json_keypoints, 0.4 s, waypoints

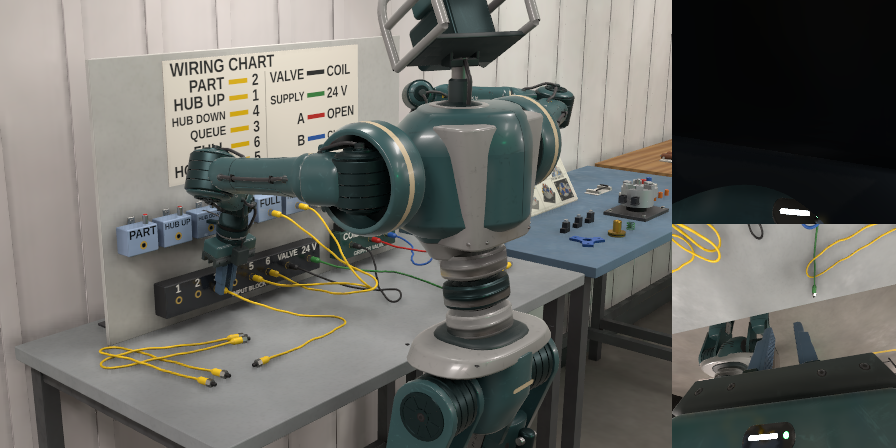R 299 -306 276, -26 0 -96, 1 -100 0, 28. L 590 66 77, 25 0 -97, 1 -100 0, 12. Base. Camera -871 1281 723, 66 -71 -26, -73 -68 -1
{"right": {"points": [331.2, -306.5, 392.2, 299.2, -282.6, 276.6, 299.7, -330.2, 276.4]}, "left": {"points": [560.1, 66.5, 192.8, 590.1, 50.2, 76.7, 589.8, 82.6, 76.6]}, "base": [0.0, 0.0, 0.000]}

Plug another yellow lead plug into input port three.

{"right": {"points": [330.4, -306.3, 392.5, 298.5, -282.5, 276.8, 298.9, -330.0, 276.7]}, "left": {"points": [556.6, 65.6, 192.9, 586.6, 43.2, 76.7, 586.2, 87.6, 76.5]}, "base": [-0.3, 0.0, 0.000]}
